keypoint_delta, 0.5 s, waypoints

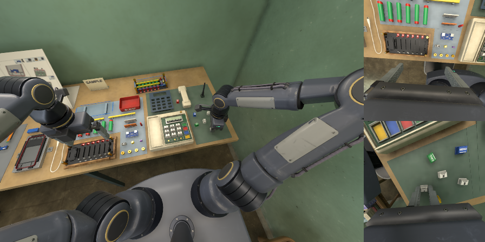R 153 584 335, -1 100 0, 5 0 100, 20. L -326 428 200, 0 100 0, 98 0 20, 110. Base. Head -12 57. Camera 607, 0 84 54, 100 0 0

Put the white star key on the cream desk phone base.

R482480493505501507495501496 L499500500 B500500500
